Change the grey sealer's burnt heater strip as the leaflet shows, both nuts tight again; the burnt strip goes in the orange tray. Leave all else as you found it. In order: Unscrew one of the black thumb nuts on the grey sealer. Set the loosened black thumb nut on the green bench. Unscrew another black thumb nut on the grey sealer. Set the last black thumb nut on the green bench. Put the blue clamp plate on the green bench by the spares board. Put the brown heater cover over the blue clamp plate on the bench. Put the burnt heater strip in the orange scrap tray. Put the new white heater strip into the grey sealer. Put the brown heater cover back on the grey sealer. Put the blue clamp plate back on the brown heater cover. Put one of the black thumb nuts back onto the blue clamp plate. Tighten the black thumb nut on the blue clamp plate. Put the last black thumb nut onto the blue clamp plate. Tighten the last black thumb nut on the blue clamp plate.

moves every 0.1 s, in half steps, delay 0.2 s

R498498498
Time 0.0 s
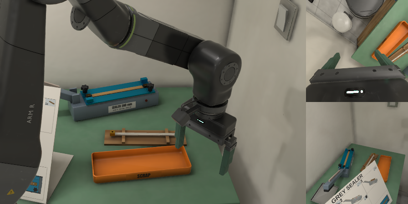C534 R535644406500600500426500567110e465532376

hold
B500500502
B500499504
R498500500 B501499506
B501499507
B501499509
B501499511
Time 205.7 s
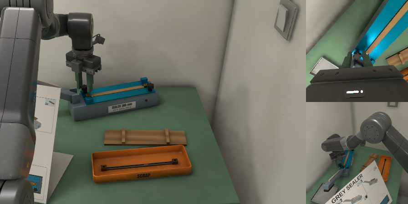C534 R452678527500600500588500452030e437574447

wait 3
R500498498500524500500
R500498498500550500500
R500498498500574500500
R500498498500594500500
R500498498500602500500
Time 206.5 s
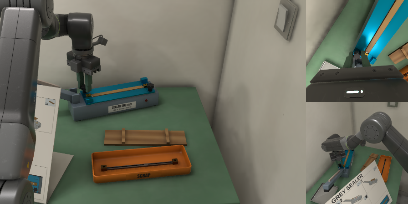C534 R452678527500600500577500436024e437574447

R500498498500604500500
R500498498500604500500
R500498500500604500500
R500498500500604500500
R500498500500604500500
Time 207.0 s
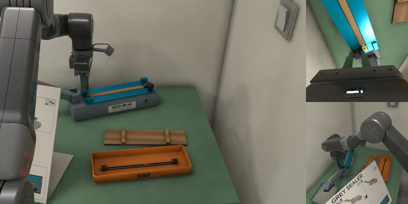C534 R452678526500600500482500402024e437574447

R500498500500604500500
R500498500500604500500
R500498500500606500500
R500498500500606500500
R500498502500604500500
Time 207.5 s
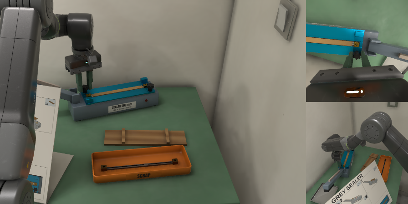C534 R452678526500600500407500463024e437574447

R500498502500604500500
R502498502500604500500
R502498502500604500500
R502498500500604500500
R502498500500604500500
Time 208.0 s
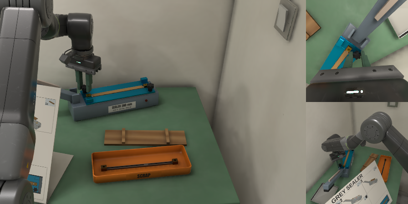C534 R452678526500600500419500559024e437574447

R502498500500606500500
R502498500500606500500
R502498500500604500500
R502498500500604500500
R502498500500606500500
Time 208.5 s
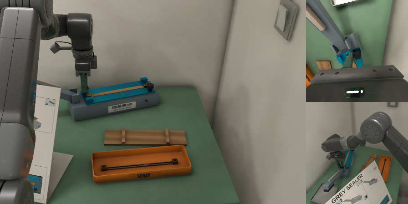C534 R452678526500600500497500600024e437574447

R502498500500604500500
R502498500500586500500
R502498500500562500500
R502498498500536500500
hold
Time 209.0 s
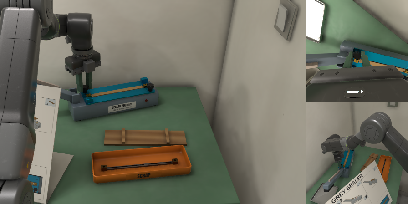C534 R452678527500600500581500559024e437574447

hold
R502498498502502500510
R502498498502502500508
hold
R502498498500502500500
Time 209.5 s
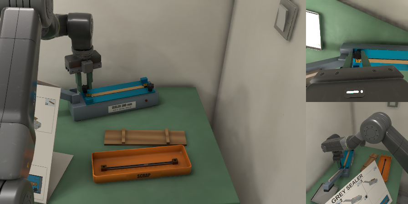C534 R452678527500600500586500551024e437574447

hold
hold
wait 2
R502496498
R502486498
R502472498
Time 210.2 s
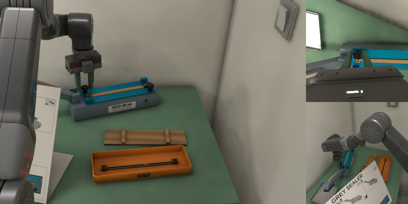C534 R452678527500600500586500550032e437574447

R499464496500492500500
R499460494500480500528
R499452492500454500500
R501442490500430500500
R500442486500414500500
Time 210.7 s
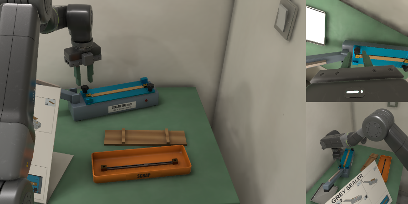C534 R452669526500600500580500560032e437571444

R500444484500404500500
R499446478500402500500
R498446474500402500500
R499450468500408500500
R499456466500422500500
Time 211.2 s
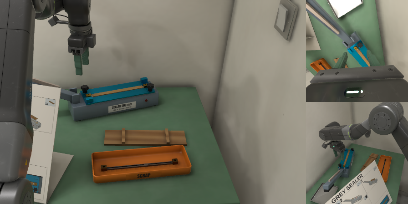C534 R452653521500600500496500600060e437560436

R497468468498444500500
R498480472498464500500
R500490484500482500500
hold
R500498498
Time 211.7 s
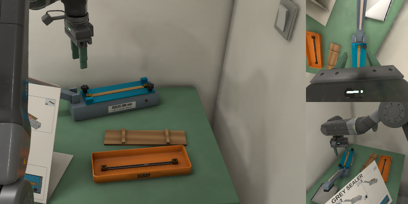C534 R451645514500600500450500587060e437553429

hold
hold
hold
hold
hold
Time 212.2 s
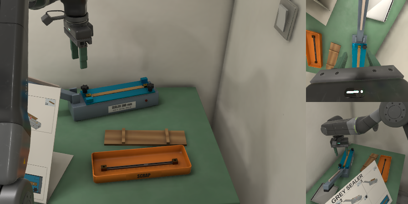C534 R451645514500600500450500587060e437553429

hold
hold
hold
hold
hold
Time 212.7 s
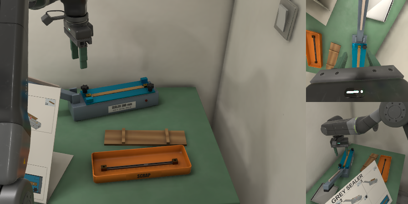C534 R451645514500600500450500587060e437553429

done
